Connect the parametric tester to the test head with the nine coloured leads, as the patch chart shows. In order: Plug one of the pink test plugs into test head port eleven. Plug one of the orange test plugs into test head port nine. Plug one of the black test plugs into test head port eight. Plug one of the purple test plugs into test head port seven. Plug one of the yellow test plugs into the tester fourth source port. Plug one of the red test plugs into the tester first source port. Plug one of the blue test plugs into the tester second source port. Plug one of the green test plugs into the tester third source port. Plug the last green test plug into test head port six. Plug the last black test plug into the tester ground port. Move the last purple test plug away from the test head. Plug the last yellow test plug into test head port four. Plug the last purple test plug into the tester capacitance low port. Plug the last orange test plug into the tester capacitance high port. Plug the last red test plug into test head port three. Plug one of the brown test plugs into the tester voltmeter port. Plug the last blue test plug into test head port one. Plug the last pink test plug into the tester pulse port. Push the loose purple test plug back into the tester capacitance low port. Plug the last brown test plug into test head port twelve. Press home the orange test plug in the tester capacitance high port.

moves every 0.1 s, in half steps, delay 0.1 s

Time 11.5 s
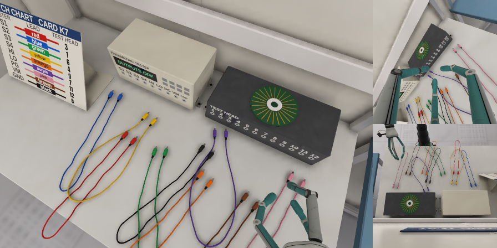C563 R550614263525568569477573436035t500476700i521512700m479512700e597587158

R496550499e504566501
R496550499e506568501
R496554499e505572503
R496554499e505574503
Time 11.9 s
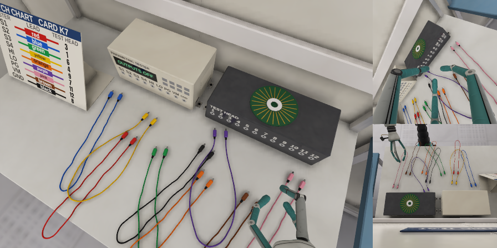C563 R550623263525568569477573436035t500476700i521512700m479512700e598598160

R497550497e505572503
R497544497e505570505
R497536497e506566508
R496526499e504554509
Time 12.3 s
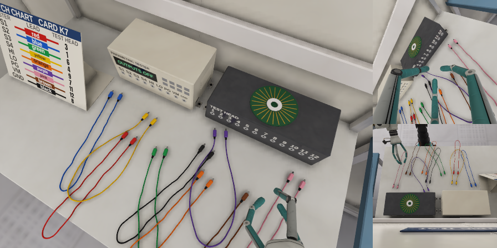C563 R550631263524568569477573436035t500476700i521512700m479512700e598609162

R497512497e503540503
hold
R497498497
hold
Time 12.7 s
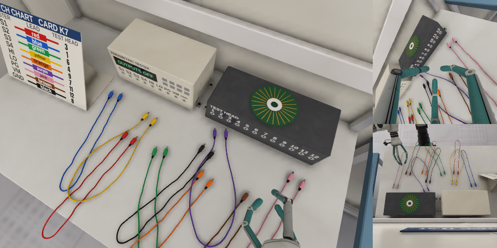C563 R550635263524568569477573436035t500476700i521512700m479512700e599617164

hold
hold
hold
B500502500
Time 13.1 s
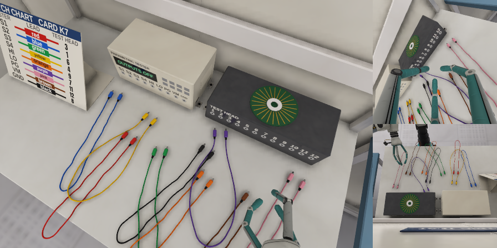C563 R550635263525568569477573436035t500476700i521512700m479512700e599617165

B502508498
B505519494
B507531491
B510541489
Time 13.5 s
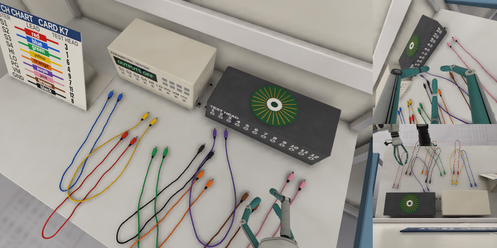C563 R548635264525568569476573436035t500476700i521512700m479512700e596617166

B512549486
B514556484
B515560483
B516562482
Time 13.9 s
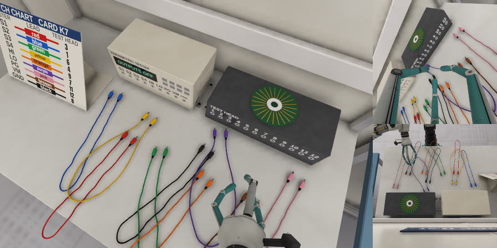C563 R532635273528568567474573437035t500476700i521512700m479512700e578617174

B516563482
B515562483
B514558484
B513552485
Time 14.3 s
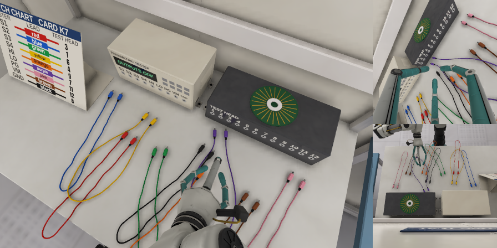C563 R515635285532568566470573438035t500476700i521512700m479512700e556617182

B512545487
B509536489
B506526492
B504515496
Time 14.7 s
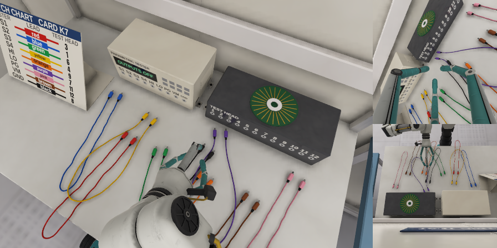C563 R505635293534568564468573440035t500476700i521512700m479512700e540617187

hold
hold
hold
hold
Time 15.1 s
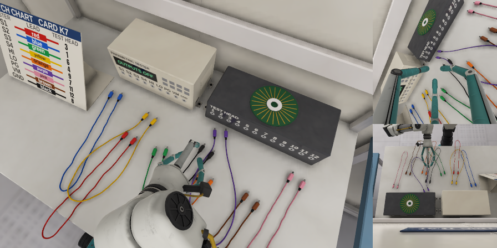C563 R504635294534568564468573440035t500476700i521512700m479512700e537617188

hold
hold
R494496501 B500500500
hold
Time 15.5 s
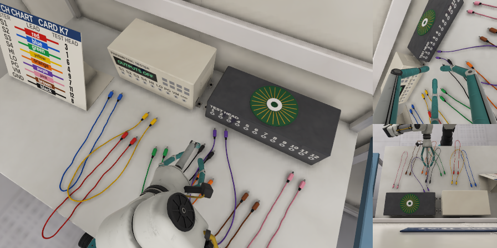C563 R504635294534568564468573440035t500476700i521512700m479512700e537617189

hold
hold
hold
R513504495500502500500
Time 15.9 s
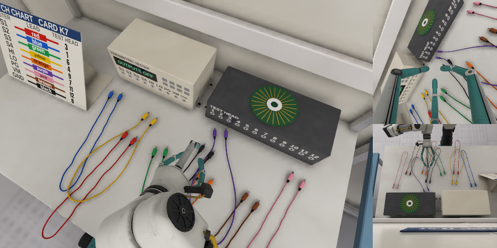C563 R504635294534568564468573440035t500476700i521512700m479512700e537617189

R536510488
R566518480500506500500
R591524472500508500500
R608528467500508500500
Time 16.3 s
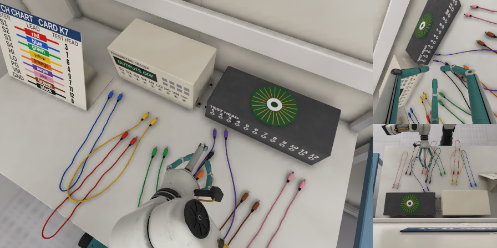C563 R511637292536568564466573440035t500476700i521512700m479512700e537617183

R615530465500508500500
R619532464500510498500
R619532464500510498500
R621534464500510498500
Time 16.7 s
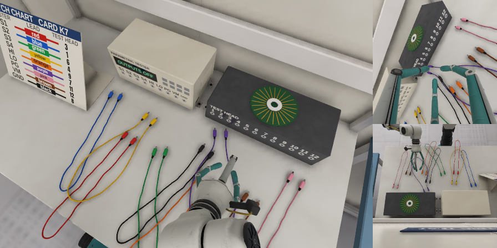C563 R530642286539569562463573442035t500476700i521512700m479512700e535614164

R621532464500508500500
R622532462500508500500
R621532464500510498500
R621534464500510498500
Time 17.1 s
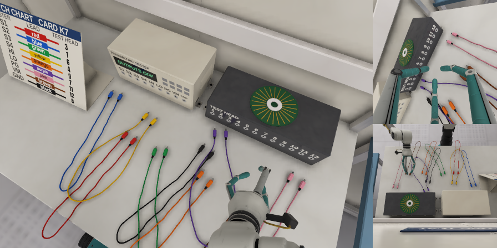C563 R550648281541569559461572444035t500476700i521512700m479512700e531609151

R621532464500510498500
R621534464502510498500
R616538467502510500500
R599550488500508498500
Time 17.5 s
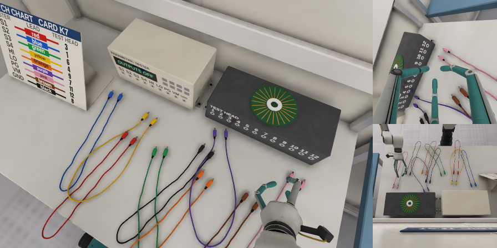C563 R571654275545568557458573446035t500476700i521512700m479512700e529605145

R577562512
R549562528500504498500
R523550532
R507530522
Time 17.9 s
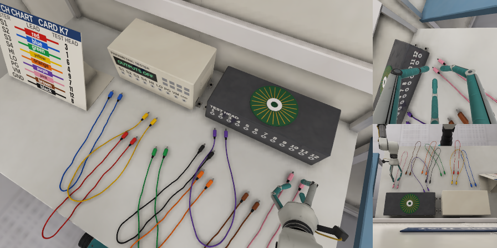C563 R584664276547568556456573447035t500476700i521512700m479512700e530608148

hold
hold
hold
hold
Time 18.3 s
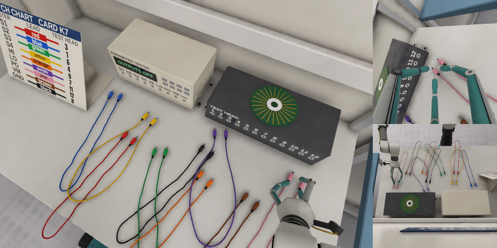C563 R584667278547568556456573448035t500476700i521512700m479512700e531611150

R502508519500492500500t500503500i497499500m503499500
R506520534500486500500t500503499i497499499m503498499
R509532541500484502500t500507498i492495498m508495498
R506538534500488500500t500503500i497498500m503498500
R503536521500492500500t500503499i497498499m503498499
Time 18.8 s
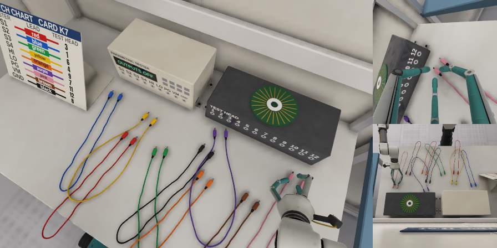C563 R585670283544568558459573445027t500480699i517510699m483510699e532614154

R500534510t500499501i502501501m498501501
R499522504i501501501m499501501
R496512501t500500501i500500501m500500501
R496504499t500504500i496498500m504498500
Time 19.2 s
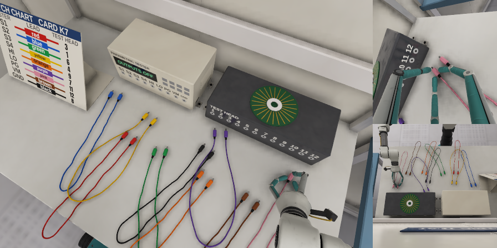C563 R586676285542569560461573444024t500481699i516509699m484509699e533617156

R496502499t500505500
R496502499t500505500i496498500m504498500
Rt500504500i496498500m504498500
R496500499t500505500m500501500
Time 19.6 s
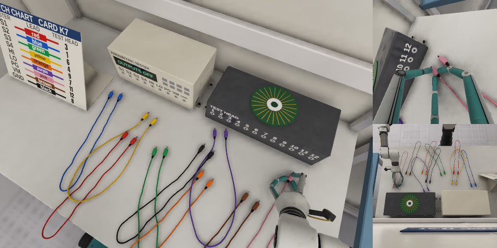C563 R586677285542568560461573444015t500486699i512507699m488507699e533617156

Rt500501500i499500500m501500500
Rt500503499i494497498m506497498
Rt500506497i489495496m511494496
Rm511495496
hold
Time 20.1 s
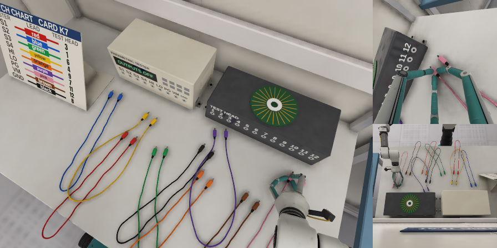C563 R586677285542568560461573444008t500492698i511504699m489504699e533617156

Rt500503499
Rm511497496
R497488497
R493470494
R492446490500498498500t500500501i492499497m508499497
R489426485503494497500m508499498
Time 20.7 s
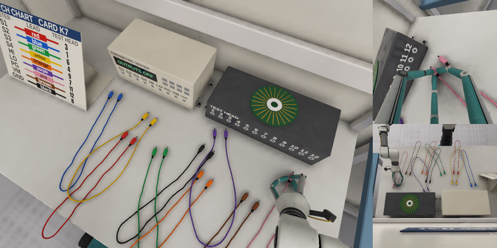C563 R586675285542568560461573444008t500492698i511504699m489504699e532616155

R489430485507486495500
R489456487512478494500
R492482490514476493500t500500499
R495500493512478492500
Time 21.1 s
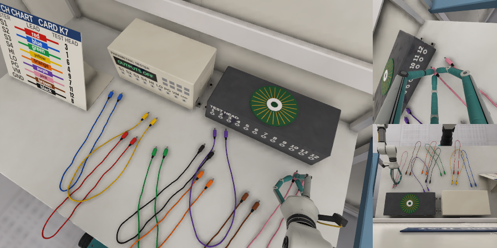C563 R584666283538565566467576444009t500492699i511505699m489505699e531612151

R497502495510484494500
hold
hold
hold
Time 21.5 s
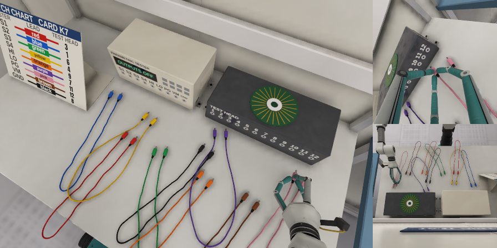C563 R584666283534561572474579445009t500492698i511505699m489505699e530609147

hold
hold
R505494513500504500500t500502500i489498497m512497496
R512494529498508502500t500503500i488497496
R521492550495508503500
